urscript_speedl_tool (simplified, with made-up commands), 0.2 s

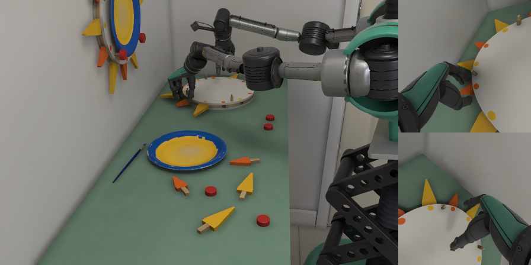R 69 533 1563, -2 98 -18, 15 18 97, 96, tips 15 -12 123, 24 103 125, 6 106 126, -10 40 66, -22 39 60. L -68 570 1380, -1 100 1, 73 2 -68, 35, tips 12 -20 124, 24 -70 126, 6 -70 125, -10 -42 57, -22 -41 51. Base. Camera 603, -1 46 89, 100 3 0

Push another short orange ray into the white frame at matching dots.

right: speedl(in_tool([-0.007, -0.018, -0.033, 0.02, 0.00, -0.02]), a=5)
right: rq_move(0)
right: set_thumb([0.000, 0.000, 0.000])
right: set_index([0.000, 0.000, 0.000])
right: set_middle([0.000, 0.000, 0.000])
right: set_ring([0.000, 0.000, 0.000])
right: set_little([0.000, 0.000, 0.000])
left: speedl(in_tool([-0.035, 0.048, -0.110, -0.02, 0.01, 0.13]), a=5)
left: rq_move(153)
left: set_thumb([0.005, -0.016, 0.000])
left: set_index([0.000, 0.000, 0.000])
left: set_middle([0.000, 0.000, 0.000])
left: set_ring([0.000, 0.004, 0.022])
left: set_little([0.002, 0.003, 0.017])
set_base([0.000, 0.000, 0.00])
